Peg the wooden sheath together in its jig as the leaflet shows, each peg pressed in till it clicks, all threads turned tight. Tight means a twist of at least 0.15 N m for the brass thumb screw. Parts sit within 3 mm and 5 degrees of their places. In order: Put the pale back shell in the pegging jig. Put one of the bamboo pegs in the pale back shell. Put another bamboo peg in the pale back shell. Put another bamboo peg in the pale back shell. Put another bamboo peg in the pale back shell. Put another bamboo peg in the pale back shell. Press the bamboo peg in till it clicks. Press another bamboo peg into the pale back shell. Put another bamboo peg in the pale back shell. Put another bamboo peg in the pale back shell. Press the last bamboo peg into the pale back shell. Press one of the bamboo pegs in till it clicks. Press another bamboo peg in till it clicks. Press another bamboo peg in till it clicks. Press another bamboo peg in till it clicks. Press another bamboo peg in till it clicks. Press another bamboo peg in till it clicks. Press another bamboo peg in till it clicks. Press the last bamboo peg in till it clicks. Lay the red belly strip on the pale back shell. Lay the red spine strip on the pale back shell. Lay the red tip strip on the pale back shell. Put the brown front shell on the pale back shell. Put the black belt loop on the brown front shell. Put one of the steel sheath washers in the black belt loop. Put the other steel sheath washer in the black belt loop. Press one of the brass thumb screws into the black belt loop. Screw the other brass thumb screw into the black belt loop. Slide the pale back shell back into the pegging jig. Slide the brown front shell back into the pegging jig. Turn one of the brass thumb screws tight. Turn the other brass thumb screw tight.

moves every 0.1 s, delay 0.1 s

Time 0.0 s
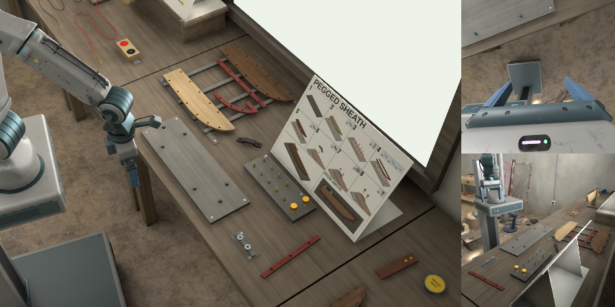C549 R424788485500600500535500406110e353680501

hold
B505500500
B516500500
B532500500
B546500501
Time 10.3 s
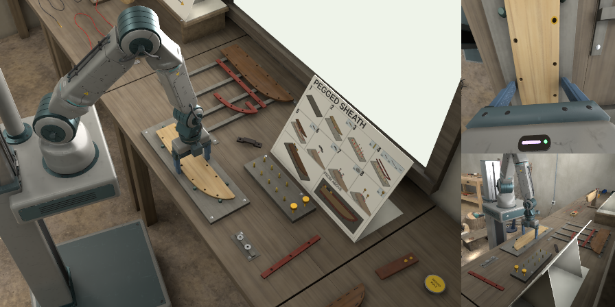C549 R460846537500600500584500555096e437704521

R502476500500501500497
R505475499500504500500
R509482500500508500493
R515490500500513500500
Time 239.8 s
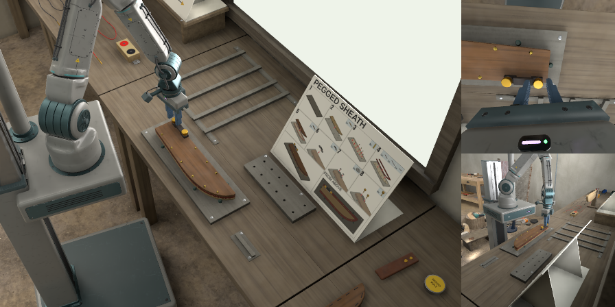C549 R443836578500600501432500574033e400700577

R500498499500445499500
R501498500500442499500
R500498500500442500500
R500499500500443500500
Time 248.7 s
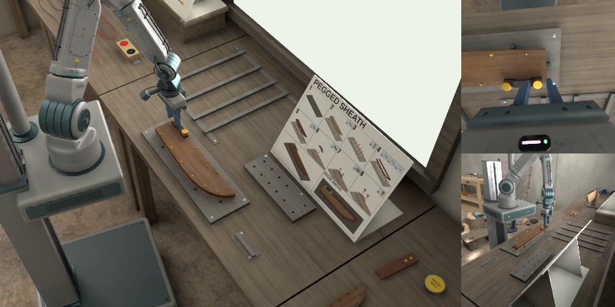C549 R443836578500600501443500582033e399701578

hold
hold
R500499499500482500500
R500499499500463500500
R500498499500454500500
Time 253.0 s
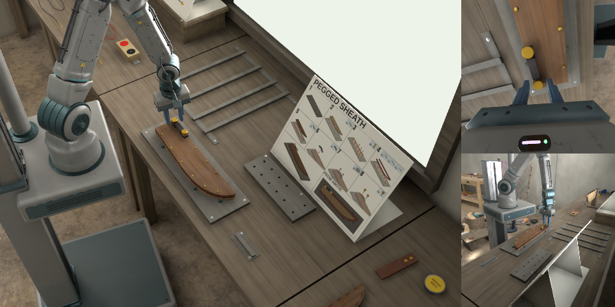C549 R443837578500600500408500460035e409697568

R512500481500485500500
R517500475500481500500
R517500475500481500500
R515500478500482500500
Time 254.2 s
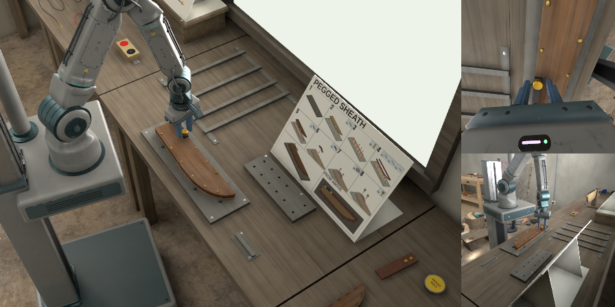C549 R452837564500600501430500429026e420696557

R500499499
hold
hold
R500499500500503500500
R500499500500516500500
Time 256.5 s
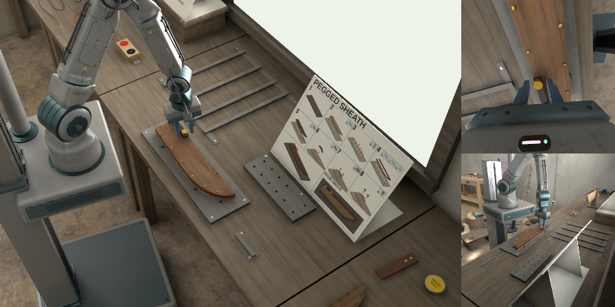C549 R452837564500600501407500463035e418697560

R500475500500500500514
R500461500
R500452500500500500524
R500448500
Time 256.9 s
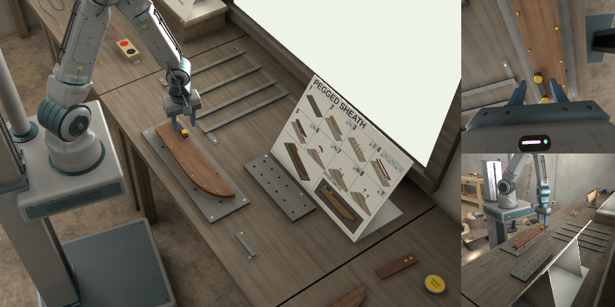C549 R452827564500600501407500463049e409692557

R500451499499500500505
R500461499
R500473500
R500486500
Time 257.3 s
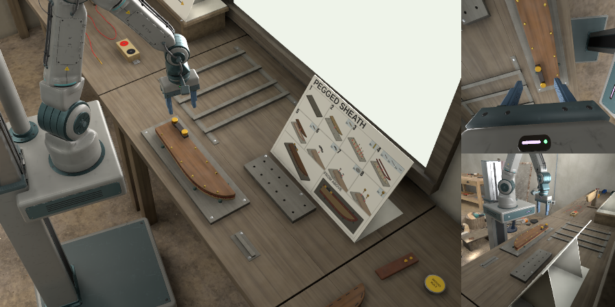C549 R452808564500600500407501463066e396684546

hold
hold
hold
hold
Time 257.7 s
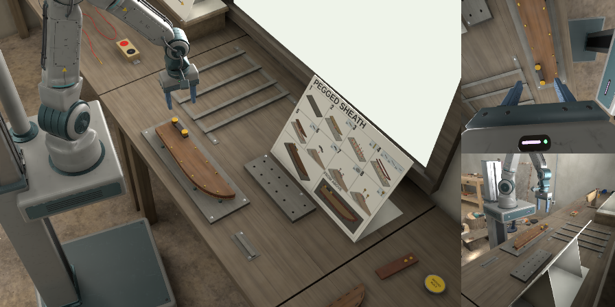C549 R452804564500600500407500463066e394682544

hold
hold
hold
hold
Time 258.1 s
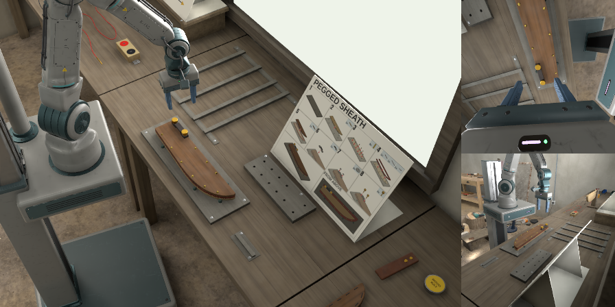C549 R452804564500600500407500463066e394682544

hold
hold
hold
hold
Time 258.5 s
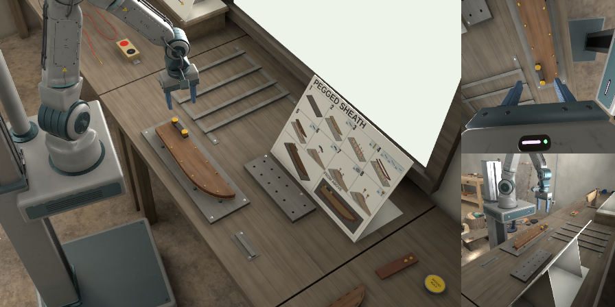C549 R452804564500600500407500463066e394683544

done
